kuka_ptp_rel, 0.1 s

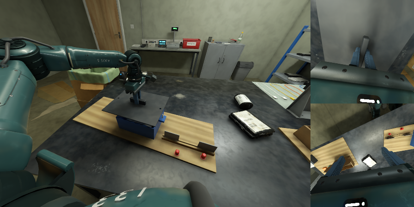R joints -1 131 31 86 -46 115 -161, 327 -384 479, 0 0 -100, 0 100 0, 110. L joints 115 46 -117 92 -74 81 -51, 500 259 176, 1 0 -100, -100 3 -1, 16. Torso joints 342. Base. Head 19 38. Camera 111 28 503, 75 26 -61, 32 -95 0

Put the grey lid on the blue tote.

R: PTP_REL {A1 -0.02, A2 0.07, A3 0.03, A4 -0.16, A5 0.03, A6 0.09, A7 -0.07}
L: PTP_REL {A1 -0.36, A2 -0.42, A3 -0.25, A4 -0.07, A5 -0.12, A6 -0.59, A7 0.27}
L: GRIP(0.0)
